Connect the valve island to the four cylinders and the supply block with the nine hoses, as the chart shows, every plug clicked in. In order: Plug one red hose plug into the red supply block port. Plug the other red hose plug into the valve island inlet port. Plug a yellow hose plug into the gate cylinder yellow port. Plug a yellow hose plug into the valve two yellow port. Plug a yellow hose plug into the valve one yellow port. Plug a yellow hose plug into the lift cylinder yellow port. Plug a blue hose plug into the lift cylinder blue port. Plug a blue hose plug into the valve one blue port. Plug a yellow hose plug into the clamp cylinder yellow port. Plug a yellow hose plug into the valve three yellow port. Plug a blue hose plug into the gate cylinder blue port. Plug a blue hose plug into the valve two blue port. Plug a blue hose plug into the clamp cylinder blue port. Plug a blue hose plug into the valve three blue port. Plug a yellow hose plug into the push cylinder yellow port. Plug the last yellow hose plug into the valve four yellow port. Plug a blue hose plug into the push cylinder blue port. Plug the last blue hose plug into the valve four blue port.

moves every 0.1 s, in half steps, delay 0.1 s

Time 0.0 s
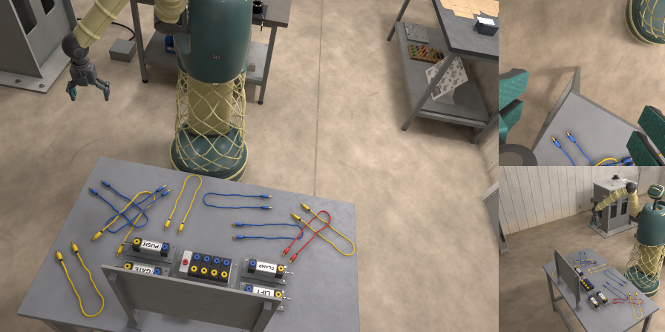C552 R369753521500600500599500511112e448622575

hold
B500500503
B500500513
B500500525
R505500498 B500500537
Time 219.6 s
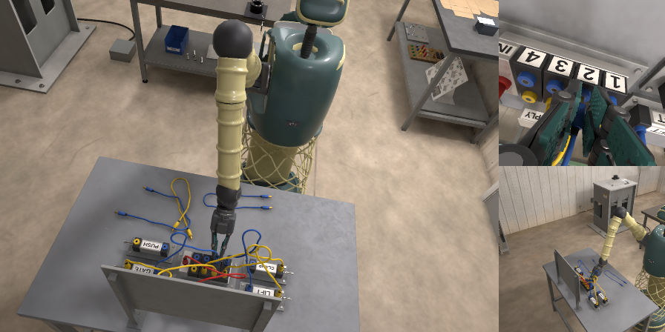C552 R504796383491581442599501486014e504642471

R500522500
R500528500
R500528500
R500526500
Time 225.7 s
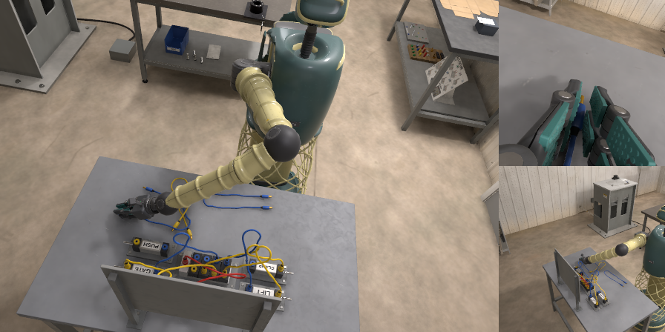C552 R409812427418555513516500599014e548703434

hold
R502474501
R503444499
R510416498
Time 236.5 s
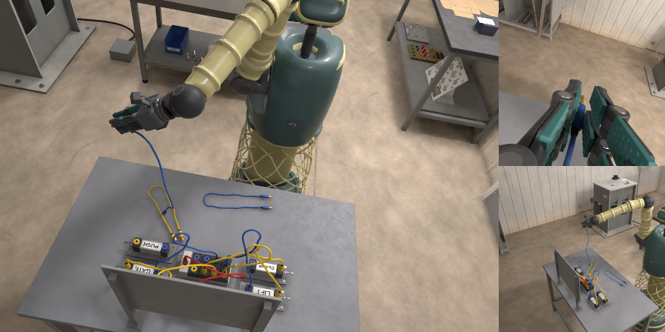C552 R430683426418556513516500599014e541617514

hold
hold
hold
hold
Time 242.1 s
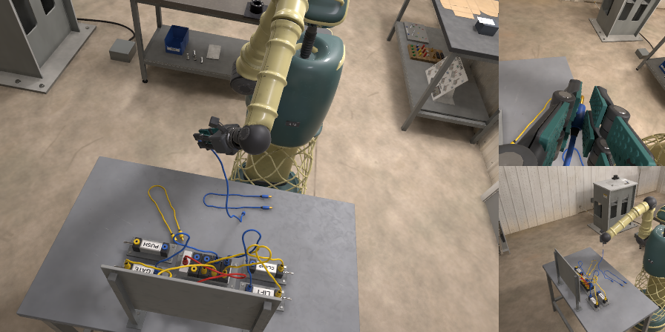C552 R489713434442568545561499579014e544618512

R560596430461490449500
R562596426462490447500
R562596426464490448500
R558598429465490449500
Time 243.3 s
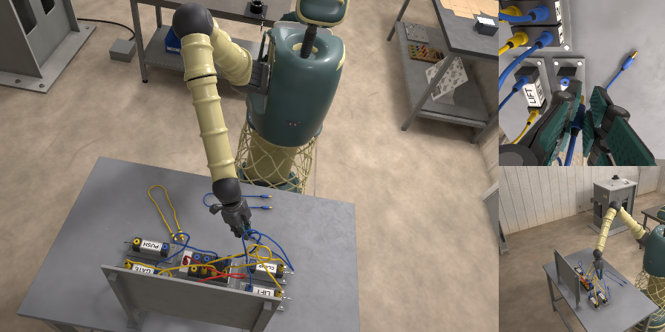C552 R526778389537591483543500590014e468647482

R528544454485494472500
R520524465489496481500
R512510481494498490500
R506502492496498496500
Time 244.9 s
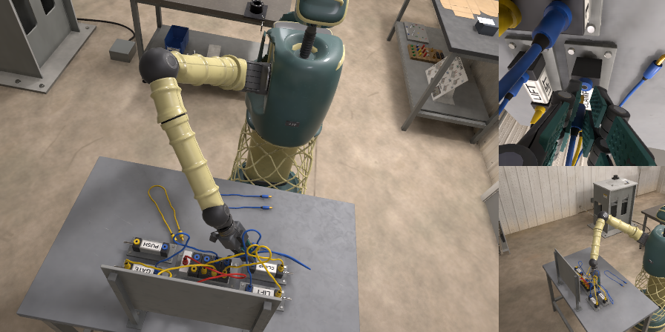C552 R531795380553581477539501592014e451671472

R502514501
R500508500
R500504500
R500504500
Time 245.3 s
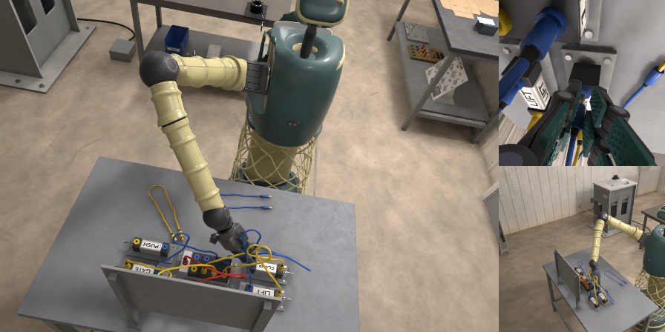C552 R531798380553581477539501592014e451673470

R502506501
R502508501
R500506500
hold
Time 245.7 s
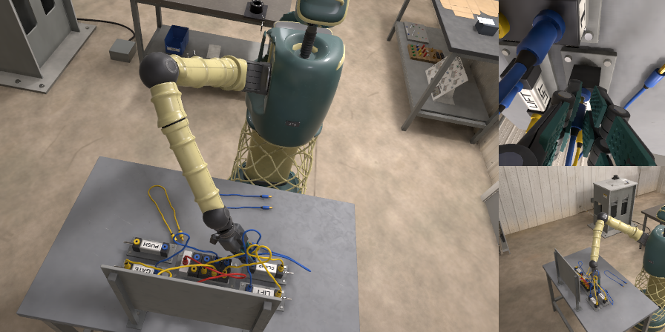C552 R531799380553581476539501592014e450674470

hold
R502512501
R502522501
R502528501
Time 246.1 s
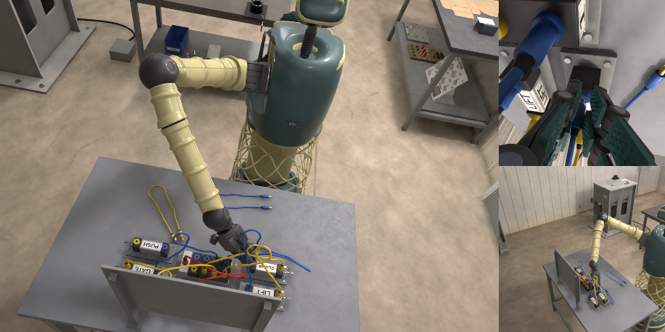C552 R531800380553581476539501592014e450675470

R500528500
R502526501
hold
R499512502
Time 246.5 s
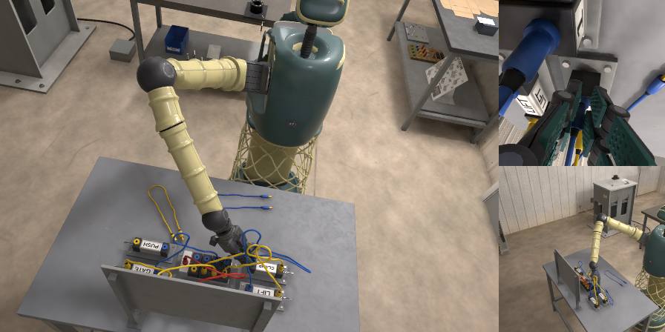C552 R531802380554580476539501592014e448678469

R499506502
R499502502
R501500503
R499498502
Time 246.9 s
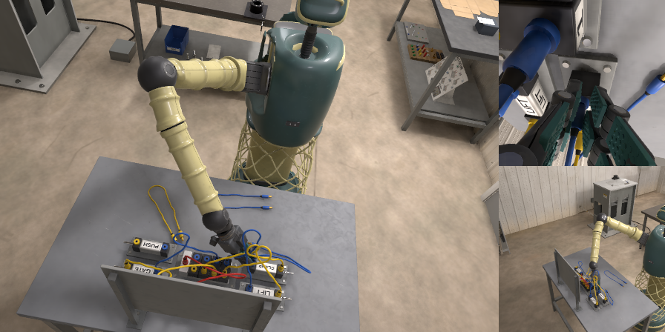C552 R531802380554581476539501592014e449677469

hold
hold
R499500502502500501512
hold
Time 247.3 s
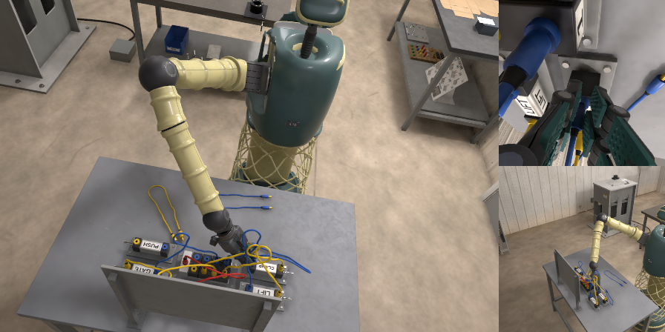C552 R531802380553581476539501592014e450676469

hold
R502498501
R496484503
R482458509
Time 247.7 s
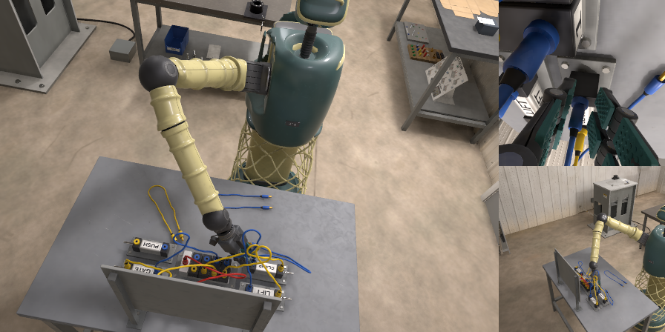C552 R531802380553582477539500592026e450676469

R477444524504500509500
R485448544512500526500
R502466550516500539500
R517490547520498546500e661398492
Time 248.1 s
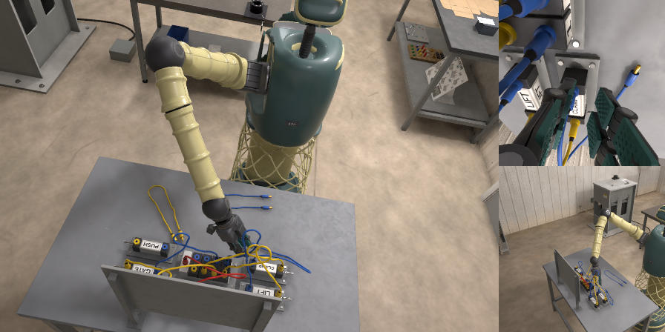C552 R526791387543588481539501592026e456662475

R523508543522498549500e661430478
R521518538523500552500e665452471
R521520533522500554500e663474466
R527518527525496557500e654496461
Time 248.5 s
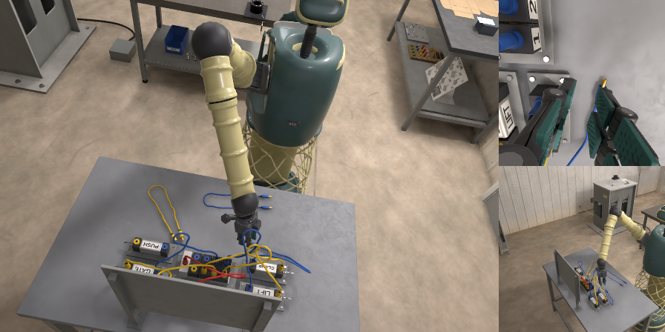C552 R531793396504600498539500592026e498645470

R529518519527496563500e641520452
R526520511526496564500e625544444
R523520507526494564500e608562438
R524520505526494564500e612572438
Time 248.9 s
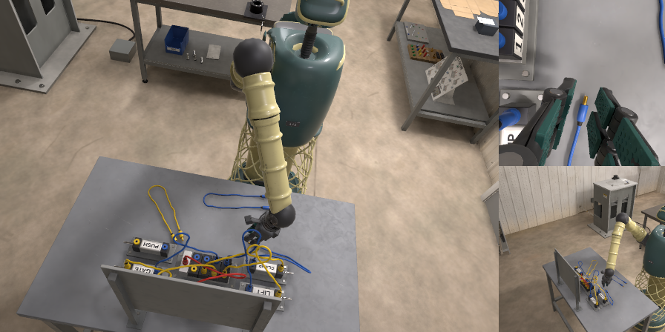C552 R536796400459590516536500593026e523653459

R524520505524494564500e639578447
R524522505521494560517e630584456
R522520505518496554500e582588456
R516516504514496543500e537578458
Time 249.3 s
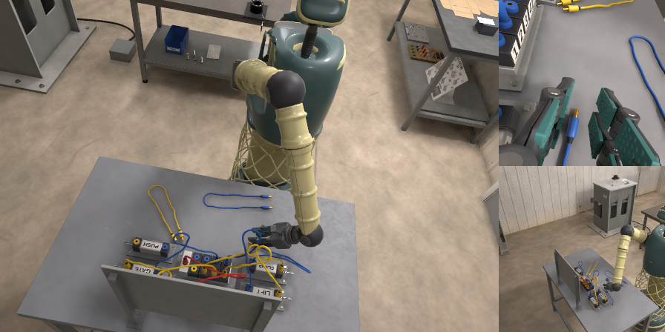C552 R541800400425561526533500594043e547670449

R511512501510496530500e511562465
R508508502506498519500e497542476
R505504503504500511500e488526483
hold
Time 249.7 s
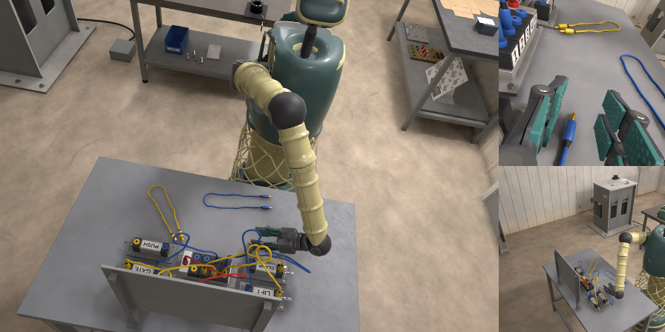C552 R543802401416547528532500595043e546679443

hold
hold
R500500500
hold
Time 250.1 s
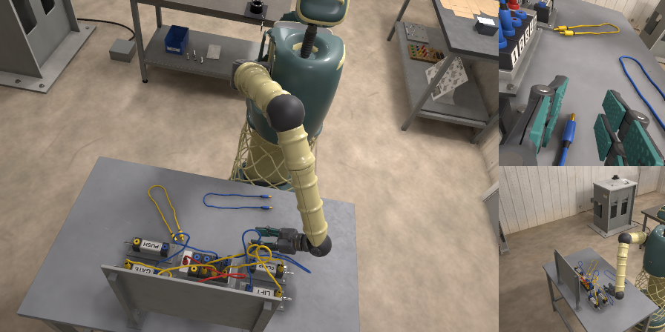C552 R542802401416547528532500595043e546679443

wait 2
R499500502
hold
R500500500
hold
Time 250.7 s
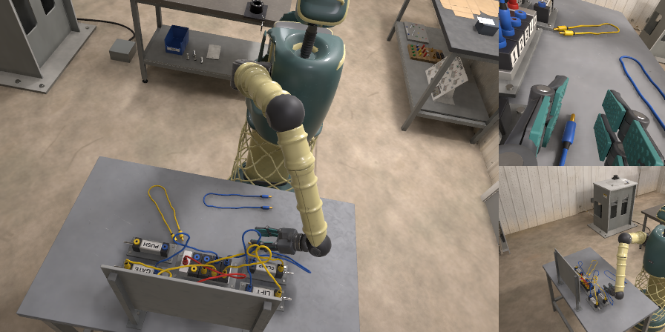C552 R542802401416547528532500595043e546680443

hold
R503516499500502500486e496516491
R504534497e496530485
R502540496
R501536498
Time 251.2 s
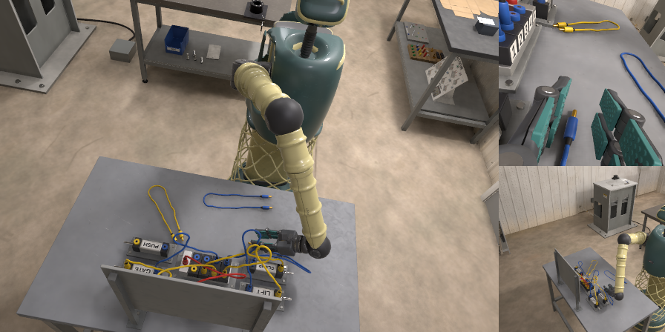C552 R542807400417547529533500595029e546685440

R501526503
R499520502
R500512500
R500508500
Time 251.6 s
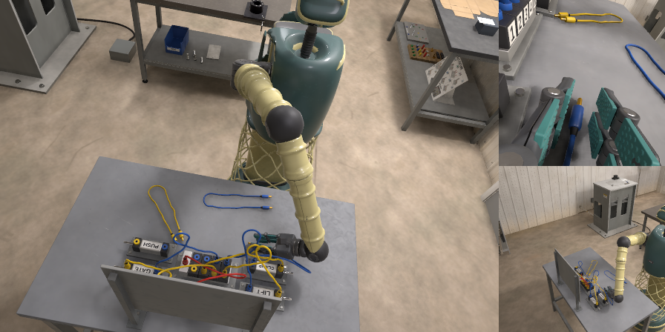C552 R543812400416547529533500595029e547688439

hold
R502502501500500500479
hold
hold
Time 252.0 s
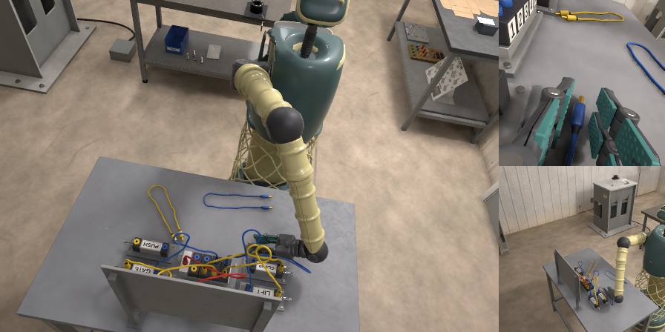C552 R543813400416547529533500595016e547688439

R499502502
hold
hold
R499472502501500498500
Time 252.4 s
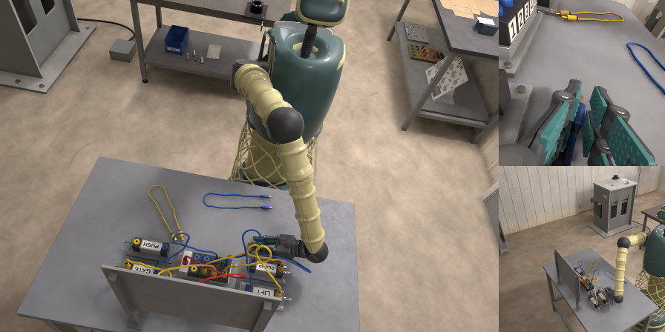C552 R543813400416547529532500595014e547688439

R496438503500502496500e477450520
R487406503494508486500e445416533
R478390504489514477500e415398544
R471382503488518467500e391388557
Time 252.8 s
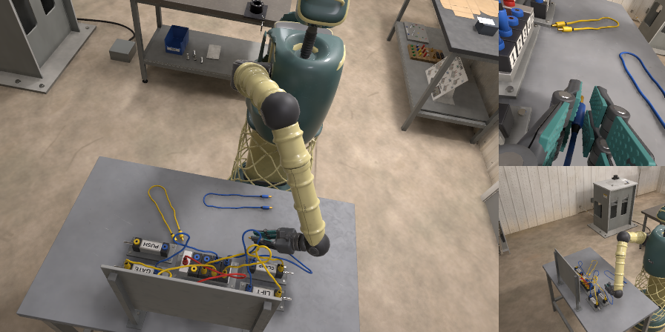C552 R540795400423556530537501593014e537672446

R464380504486520461500e374392568
R458380503480522459500e358398581
R453382505477526457500e347412591
R445388502472528454500e340428601
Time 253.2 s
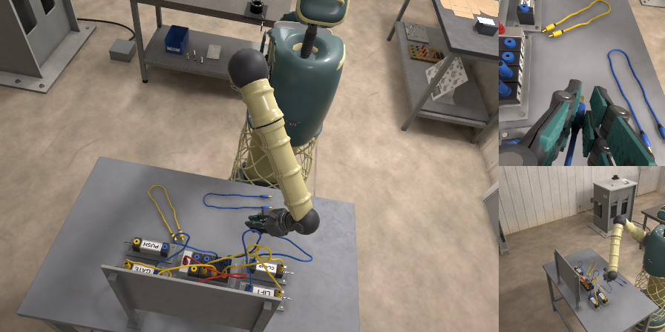C552 R531769401449580530551500586014e507650463

R439402496468530452500e334448607
R433434491465532453500e337474601
R427470481463534454500e345498590
R420514471458534459500e356520577
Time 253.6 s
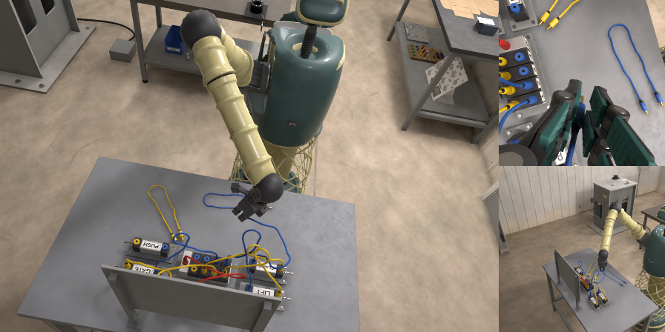C552 R517755399486598514570500571014e473643484

R419548466456534462500
R422572463454534466500
R427582459453534469500
R442580460456530476500
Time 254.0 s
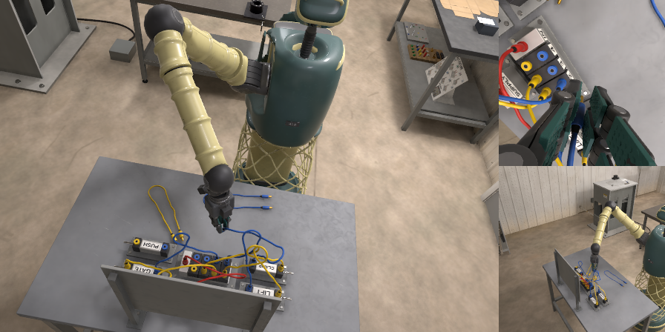C552 R500769391511598481586500551014e449651495

R457572465462524481500
R474554471472518488500e497506492
R484536478479514492500e511498488
R491520487488508496500e517492488
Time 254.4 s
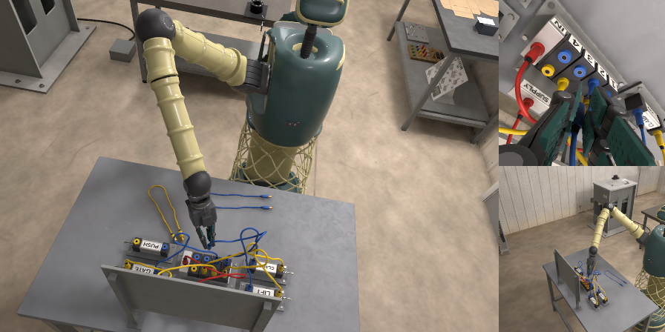C552 R493780385517590461592500539014e445654495

Re513494493
R500502500
R503502499
hold
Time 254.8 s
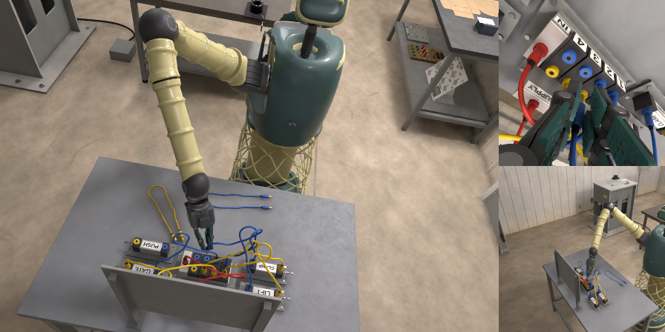C552 R493782384517589457593501537014e448653493

hold
hold
hold
hold
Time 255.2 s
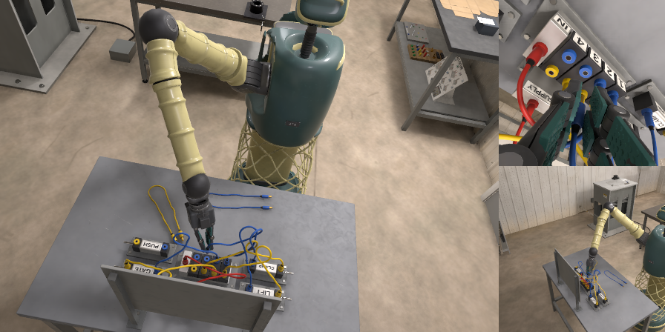C552 R493782384517589457593501537014e448653493

hold
hold
R499498502
hold
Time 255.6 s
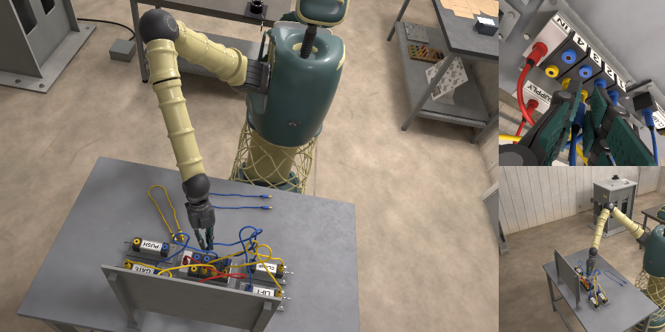C552 R493782384517589457593501537014e448653493

hold
hold
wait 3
R499518502496500498500
R499536502495500497500
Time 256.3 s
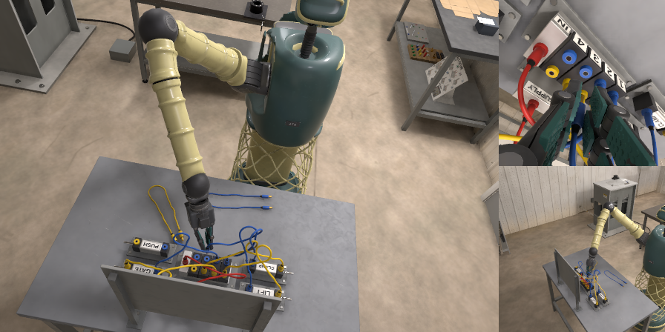C552 R492783384517588456593501537014e448653493

R499542502
R499538502
R502528501
R502522501
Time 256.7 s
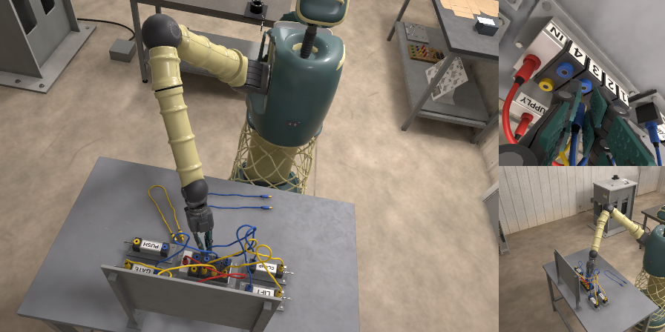C552 R492792384518588455593500537014e452654488

R500514500
R500506500
R502504501
R504504500
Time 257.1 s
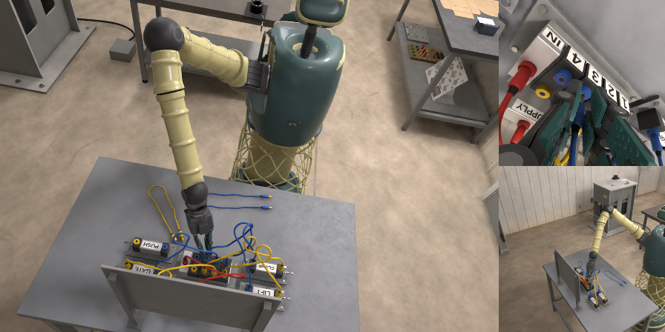C552 R492794384518588455593500537014e453655486

R502506501
R500508500
R499506502
R500504500
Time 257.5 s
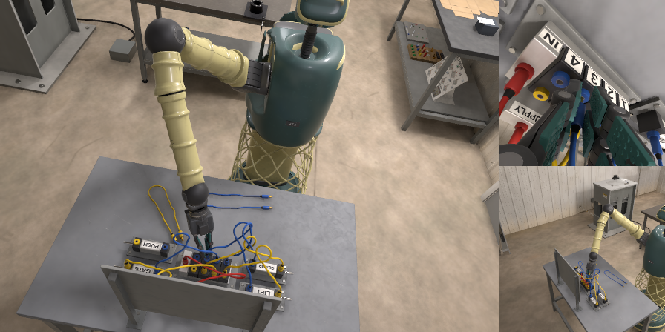C552 R492795384518587455593500537014e454655485

hold
hold
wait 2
R500512500
R500524500
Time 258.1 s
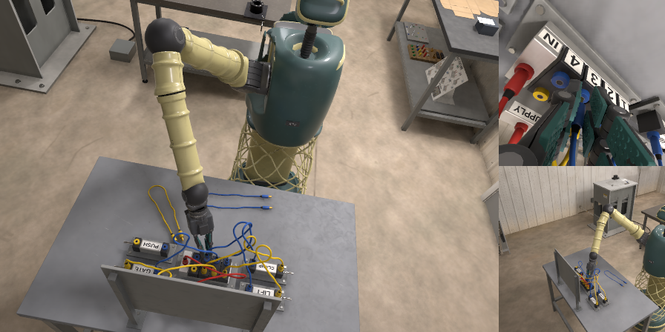C552 R492795384518587455593500537014e454655484

R500530500
R499528502
R499526502
hold
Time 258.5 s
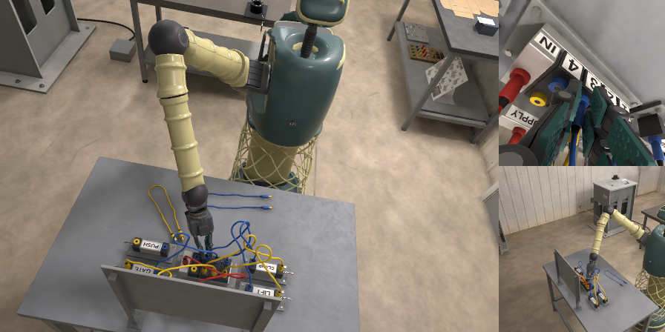C552 R492798384518586453593501538014e457655482

R500510500
R500504500
R500502500
R499500502
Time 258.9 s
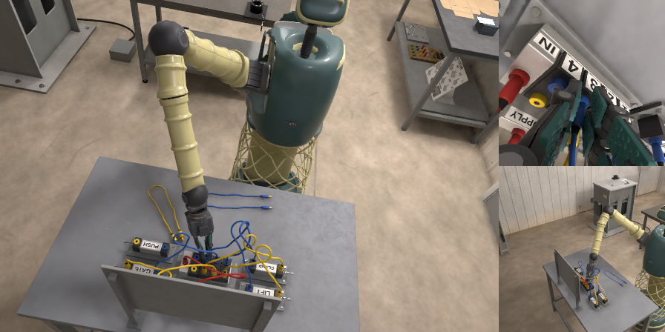C552 R492798384518587454593500537014e456655482

R499498502
hold
hold
R500498500500502500511
